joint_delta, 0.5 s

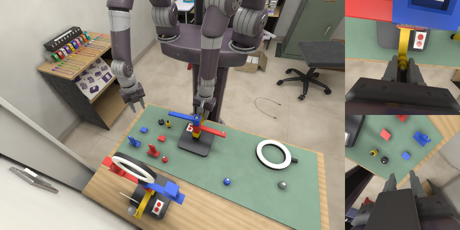R joints 0 26 37 91 0 26 -49, 437 -190 196, 0 0 -100, 76 -65 0, 36. L joints -22 15 70 91 -136 1 -27, 312 91 103, 6 -2 -100, -8 -100 1, 27. Torso joints 840. Base. Camera 809 227 765, -53 -33 -78, -41 90 -11

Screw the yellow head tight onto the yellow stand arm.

R500501500499500500500500 L523536413553504460514473 B500500500
